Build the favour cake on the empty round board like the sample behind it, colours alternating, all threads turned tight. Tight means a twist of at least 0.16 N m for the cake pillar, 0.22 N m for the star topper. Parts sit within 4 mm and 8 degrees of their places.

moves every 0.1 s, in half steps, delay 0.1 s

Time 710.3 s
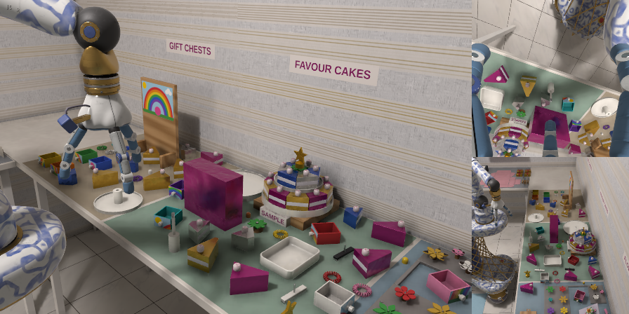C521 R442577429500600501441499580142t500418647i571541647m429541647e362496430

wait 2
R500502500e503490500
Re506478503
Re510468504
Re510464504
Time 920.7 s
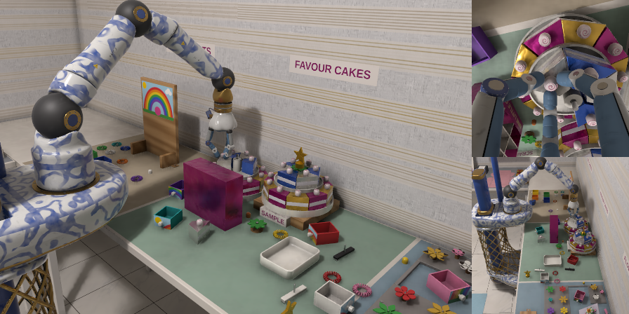C521 R492623576501600501600499506020t500482646i516509646m484509646e432515544

R500496500
R497476500t500498501i501501501
R486456500t500496501i503502501m497502501
R449458501500498500500e455464490
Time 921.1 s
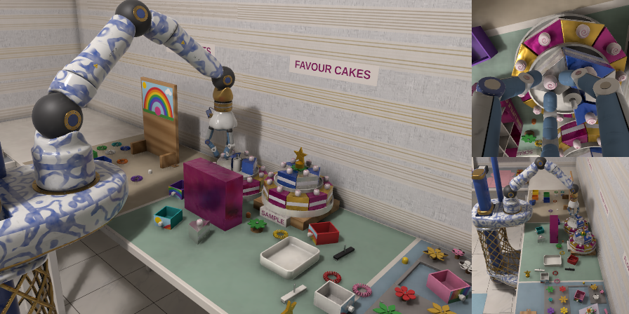C521 R491620576501600501600499506026t500479646i518511646m482510646e430513542

R412470502500496500500
R386488504497494500500
R377502504499494501500i501500500
R376512503499494501500
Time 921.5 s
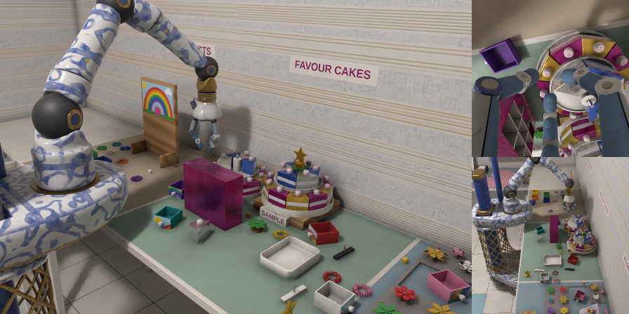C521 R476615577501600501600499508031t500476647i520512647m480512647e419506540

R376512503499494501500
R374510504499494501500
R374510504499494501500
R376512503499494501500
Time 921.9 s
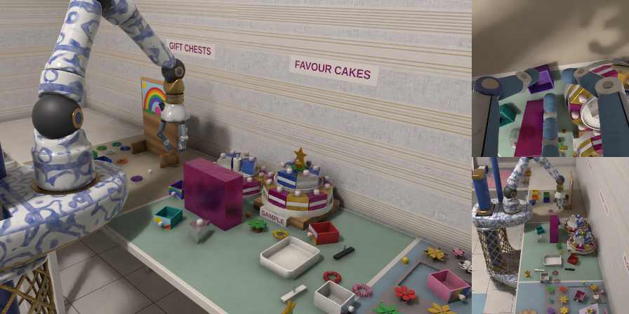C521 R446618578501600501599499513031t500476647i521512647m480512647e403498535

R376512503499494501500
R374512504
R374510504500494503500
R377510504500494503500
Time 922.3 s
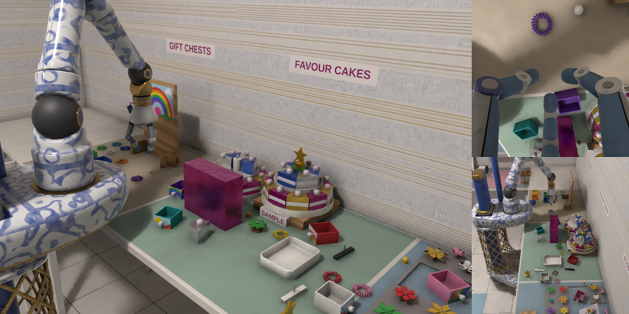C521 R423620578501600500599499516031t500476647i521512647m480512647e394496532

R376510503500494500500
R374512504500494500500
R374512504
R377512504500496503500
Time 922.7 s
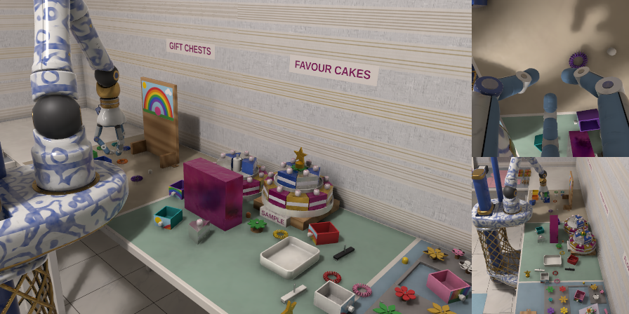C521 R394623579501600500598499521031t500476647i521512647m480512647e381496530

R377512504500494503500e440512496
R384512502
R395514502
R421512502
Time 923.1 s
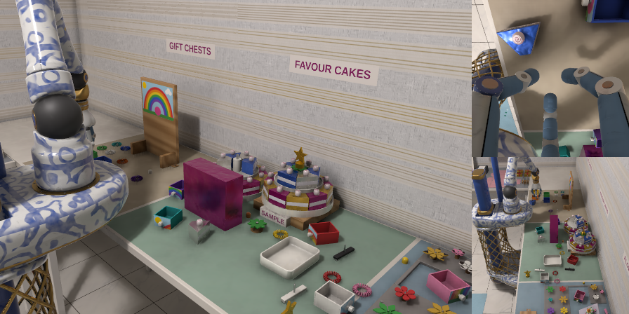C521 R372625580501600500597499524031t500476647i521512647m480512647e371498529

R446510501
R475504501
hold
hold
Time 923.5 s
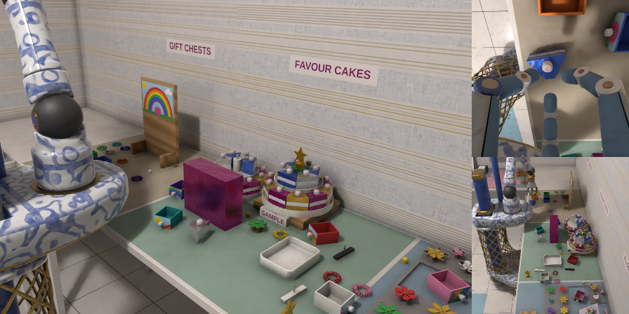C521 R359627580500600500597500523031t500476647i521512647m480512647e365501530

hold
R498514496500498500500
R497530494t500502499i498499499m501499499
R497540494t500502500i498499500m501499500
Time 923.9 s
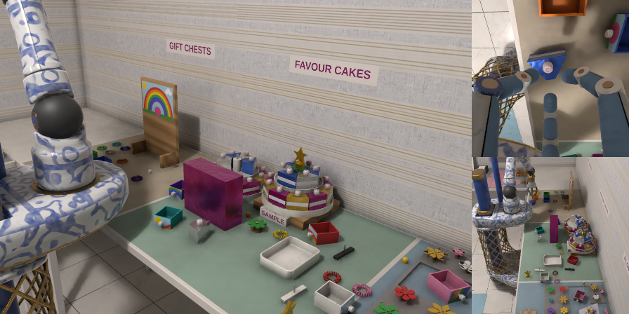C521 R359628580500600500597500524031t500476647i521512647m480512647e365501530

R498542496
R500538497
R500530500t500503500i497499500m502499500
R500518500t500506500i495497500m505498500
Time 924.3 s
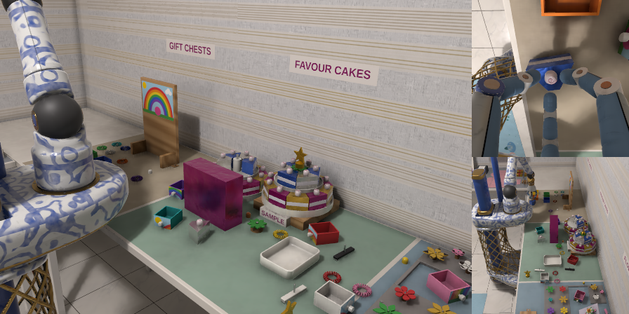C521 R359638579500600500597500524028t500478647i519511647m481511647e363506536

R500510500i495497500m505498500
Rt500504500m505497500
Rt500504499i495497498m505497498
R500500500t500507497i491495496m509495496
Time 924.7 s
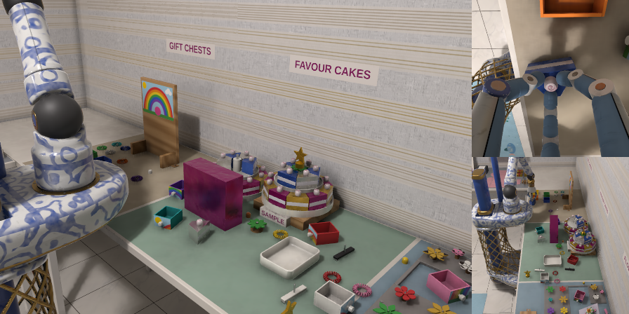C521 R359640579500600500597500524016t500484647i514508647m486508647e362507537

Rt500510495i487492493m512493493
hold
hold
R501476499i489494494
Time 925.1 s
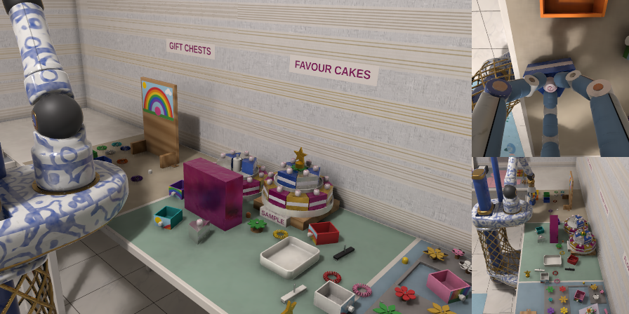C521 R359640579500600500597500524012t500486646i512507646m488507646e362507537

R504450498500498500500
R525430497500492500500
R552426495500484500500
R586442491500472500500
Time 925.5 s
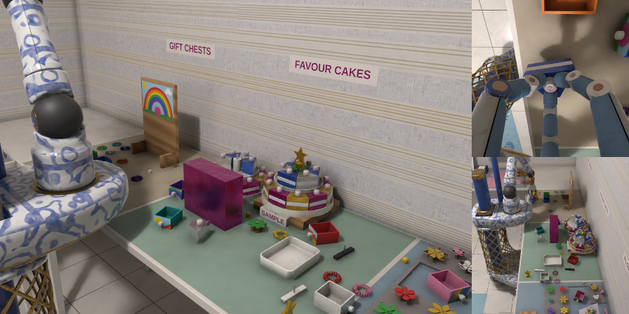C521 R362629578500600500596500528012t500486646i512507646m488507646e369499529

R611466488499462499500
R623482488499460499500
R620484488499460499500
R621482486500458500500
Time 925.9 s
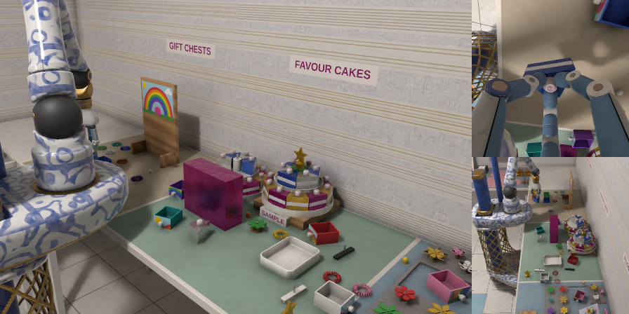C521 R385622576500600500585500552012t500486646i512507646m488507646e383494526

R623482485500458500500
R624482486499458499500
R623484488499458499500
R623482488499458499500
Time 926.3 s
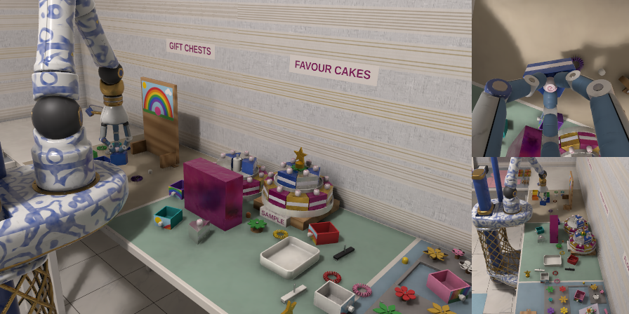C521 R410618573499600500566501575012t500486646i512507646m488507646e396492524

R624482489500458500500
R623482488500458500500
R623482488500458497500
R621482486500458497500
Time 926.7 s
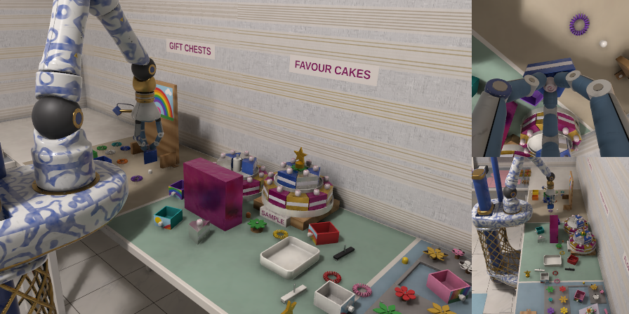C521 R433615571498600500544501590012t500486646i512507646m488507646e404492524

R621484486499460499500
R621484486500460500500e550518512
R621484486501458499500
R623484488501458499500
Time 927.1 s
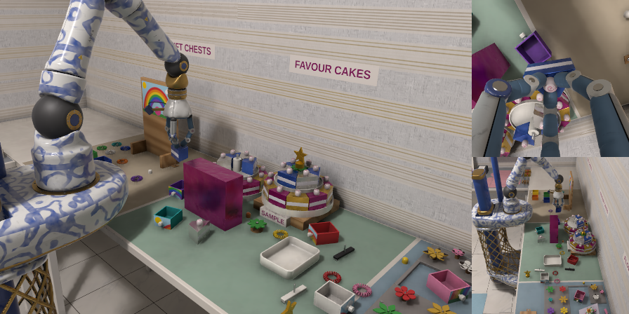C521 R458611568498600500516501599012t500486646i512507646m488507646e415495525

R621486486500462500500
R614494488500476500500
R600502488500488497500
R575512491
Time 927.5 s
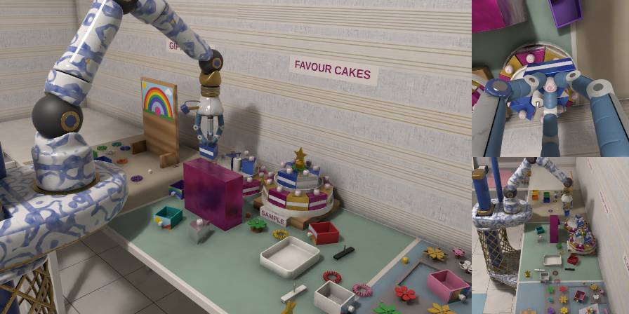C521 R486609565498600500490500599012t500486646i512507646m488507646e431503528

R547516495
R521512498
hold
hold
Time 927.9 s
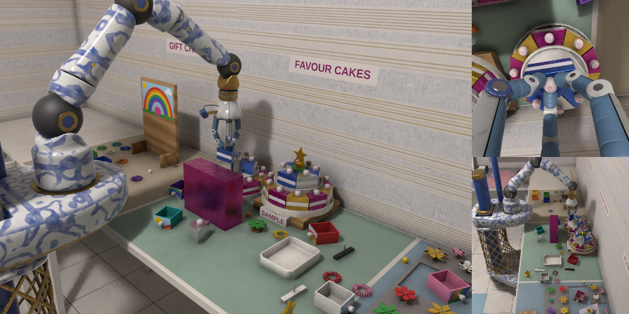C521 R495611564498600499488500599012t500486646i512507646m488507646e436507529

hold
R503506500
R504516501501500501500
R504528501
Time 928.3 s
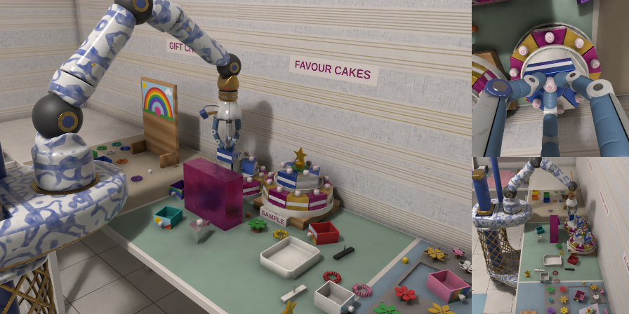C521 R495612564499600500489500599012t500486646i512507646m488507646e436507529

R501536501
R499536499
R500528500
R500518503
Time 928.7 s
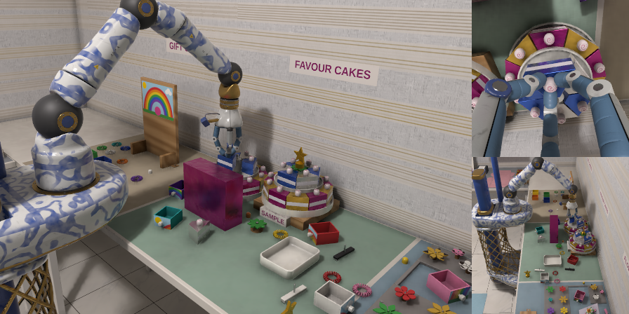C521 R496619564498600500489500599012t500486646i512507646m488507646e439510531

R500510506
R499508504
R499508501
R499508499
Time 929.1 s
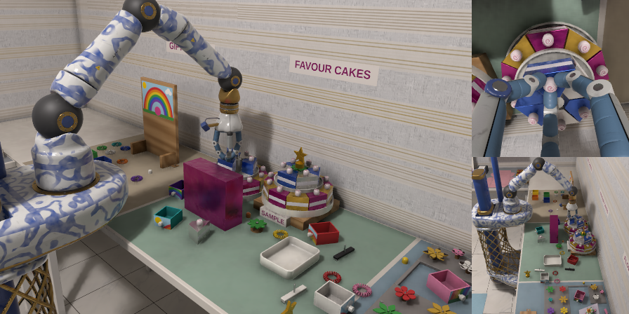C521 R496622565498600500489500599012t500486646i512507646m488507646e440511532

R499506499t500507497i491495495m508495496
R499506499t500502499i497498499m503498499
Rt500499500i501500500m499500500
Rt500499500i501501500m499501500
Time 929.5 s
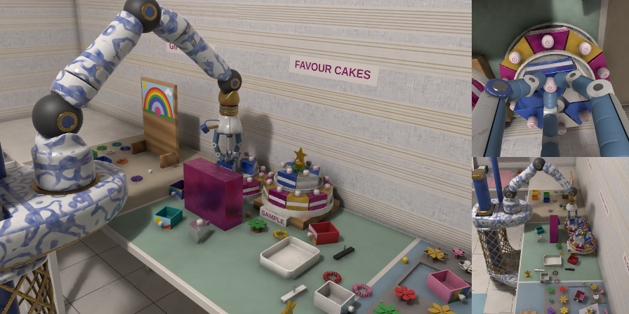C521 R495623564498600500489500599013t500485646i512507646m487507646e440512532

R500498500t500498500i502501500m499501500
Rt500498500i502501500m498501500
Rt500496500i504502500m496502500
Rt500496500i504502500
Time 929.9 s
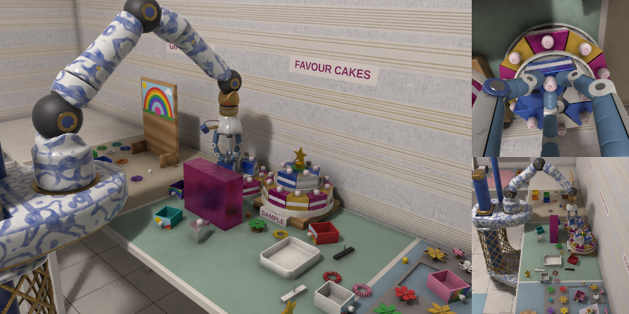C521 R495623564498600500489500599018t500483646i515508647m485509646e440512532

Ri503502500
R500496500t500498500
R498476496500498500500m499501500
R495452487500496500500t500497500i503502500m497502500
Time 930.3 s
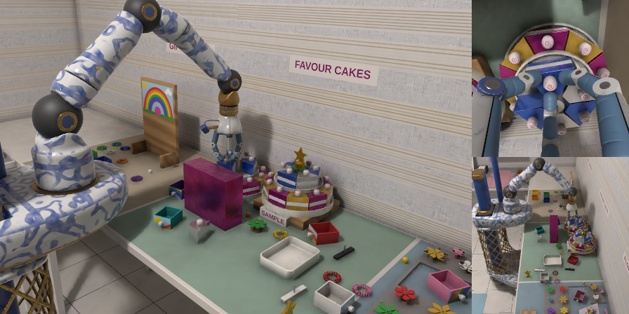C521 R495623564498600500488500599026t500479646i518510647m482510646e439511531

R488436458500488500500
R480434425500478500500
R474440403500472500500
R471448392500470500500
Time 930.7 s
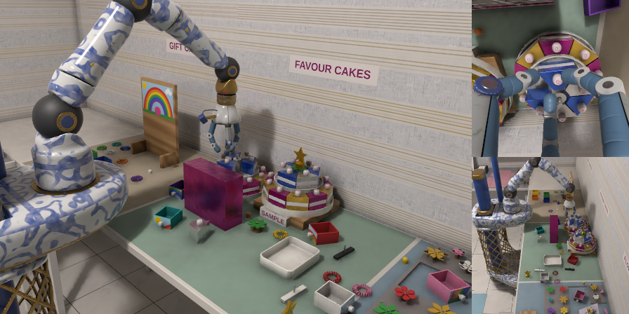C521 R493612556499600500480499598031t500477646i521512647m479512646e435503524

R469470385500468500500
R469488379500466500500
R469498376497466500500
R468500375497464500500
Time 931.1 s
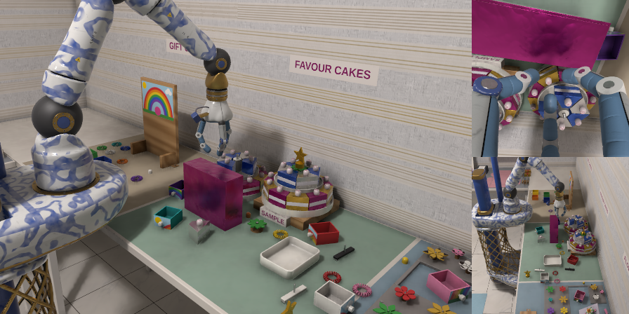C521 R487604533500600501458498591032t500476646i521512647m479512646e426493509

R466500376497464500500
R466506379497466500500
R471530392497474500500
R477556411499482501500
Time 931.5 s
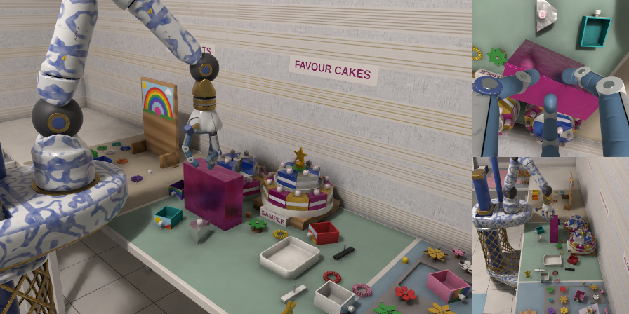C521 R480605507500600501437500577032t500476646i521512647m479512646e419489498

R485580438e552518503
R491590461
R494578480499500499500
R497552489
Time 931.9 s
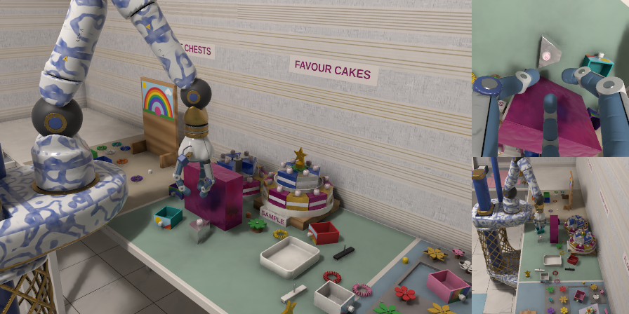C521 R476622492499600500431499572032t500476646i521512647m479512646e431493497

R497524494
R499508499
hold
hold
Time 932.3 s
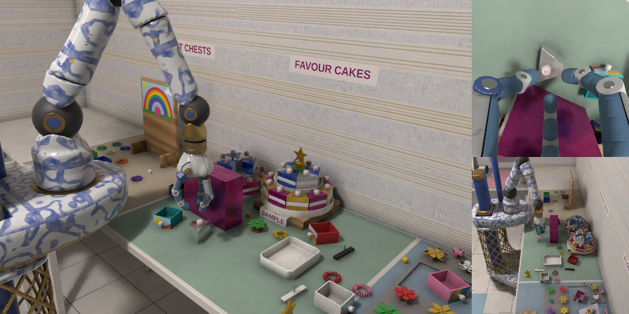C521 R476627491500600500431500572032t500476646i521512647m479512646e434495496

R507514504
R513528507t500502500i498499500m502499500
R516540507t500503499i496498498m504498498
R510542504t500501500i498499500m501499500
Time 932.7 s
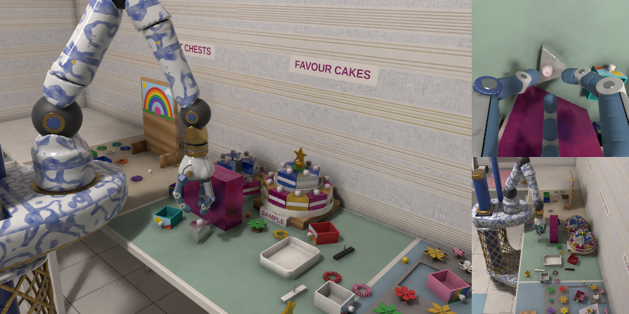C521 R477630492500600500431500572031t500477646i521512647m479512646e437497497

R506538503t500502499i497498499m503498499
R501530501t500501501i500500501m500500501
R500518500t500503501i497498501m503499501
R500510500t500503501m503499501
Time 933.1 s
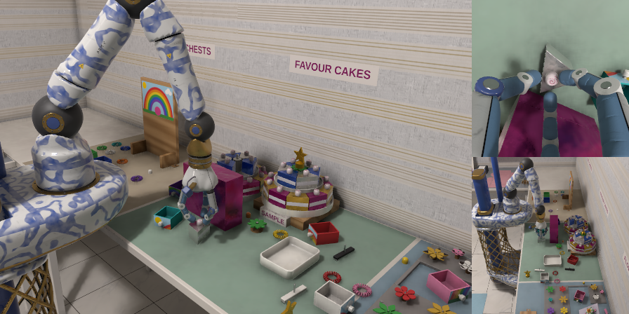C521 R479638493500600500431500572025t500479646i518510646m482510646e445501497

R500506500t500505500i496498500m504498500
Rt500502499i497498499m502498499
Rt500506498i493496497m507496497
Rt500504500i496498500m504498500
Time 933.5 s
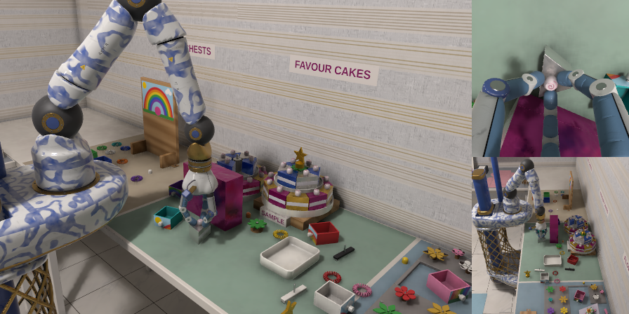C521 R479640493500600500431500572018t500483647i515508647m485509646e446502497

Rt500502499i497498499m503498499
Rt500505497i493496496m507496496
Rt500508495i489493493m511493493
Rm510494494
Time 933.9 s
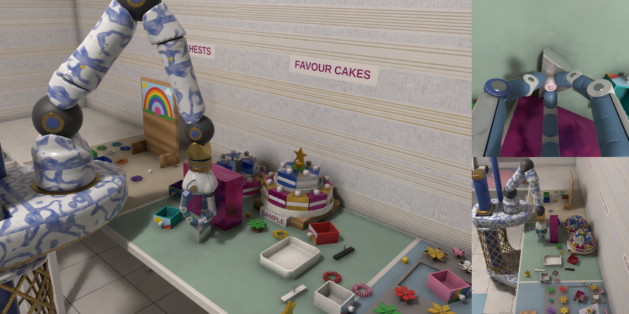C521 R479640493500600500431500572013t500485646i512507646m488507646e446502497

Ri490495494
hold
hold
R500476500
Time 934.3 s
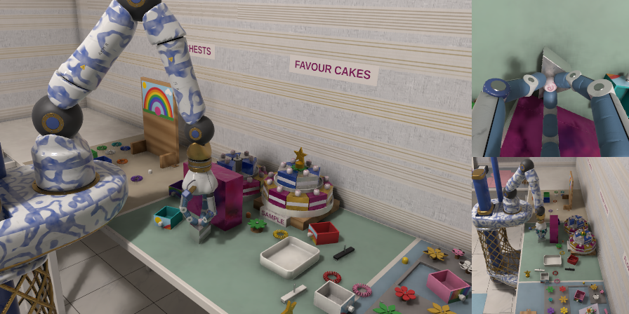C521 R479640493500600500431500572012t500486645i512507645m488507645e446502497

R500450500
R500424503
R503404506500502500500
R506392511500506500500
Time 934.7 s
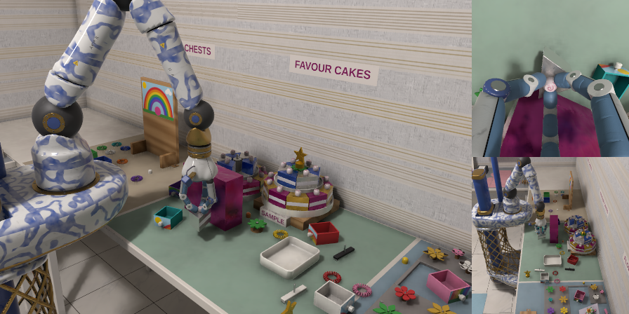C521 R479628493500600500431500572012t500486645i512507645m488507645e438497497

R507386515499508501500
R509382520499508501500
R512388525501510501500
R521418548501520501500
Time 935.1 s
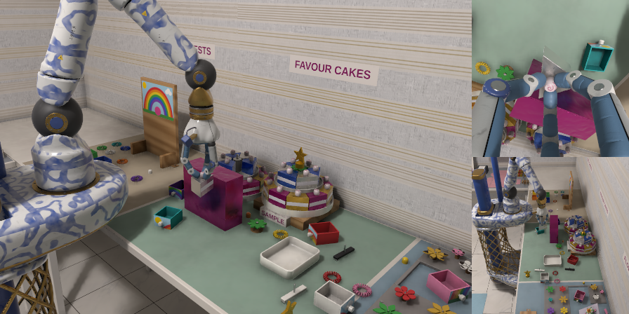C521 R480604497501600500435500576012t500486645i512507645m488507645e420489496

R534452574501532501500
R543478597501540501500
R546492605501544501500
R546500611503546500500e544522556
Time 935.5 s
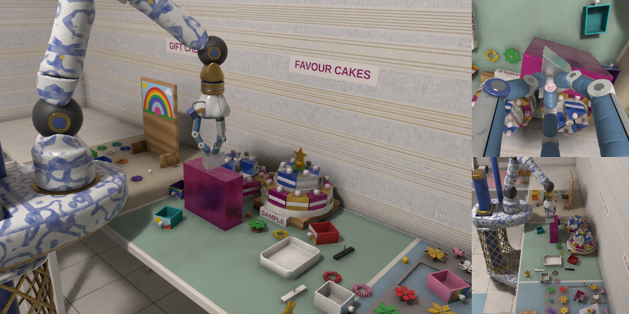C521 R487594513500600501455499589012t500486645i512507645m488507645e418488498

R546502611503546500500
R546504611503546500500
R546512608503546500500
R545532604504544498500
